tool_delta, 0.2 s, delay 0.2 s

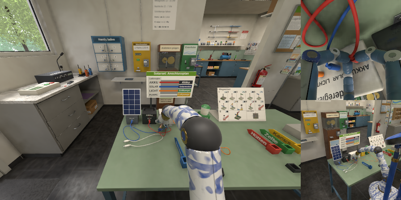R 103 525 646, -1 82 58, -54 -49 68, 7, tips 0 -10 131, 12 9 133, -9 -2 131. Base. Camera 1328, 0 44 90, 100 0 0

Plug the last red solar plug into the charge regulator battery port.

R494506505497497500493t500509494i484489488m513499490 B500500500
